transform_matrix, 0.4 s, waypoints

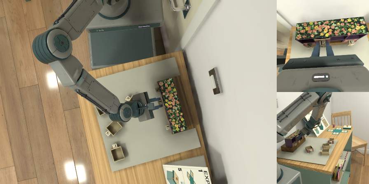R 522 160 909, -12 69 -71, 98 18 0, 20. Camera 559 80 2214, -7 0 -100, 9 100 -1
matrix: -0.126 0.984 -0.124 0.522 0.702 0.177 0.690 0.160 0.701 0.000 -0.713 0.909; gripper: 0.020

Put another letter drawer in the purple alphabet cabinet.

matrix: -0.126 0.984 -0.123 0.521 0.702 0.176 0.690 0.165 0.701 0.000 -0.713 0.909; gripper: 0.034
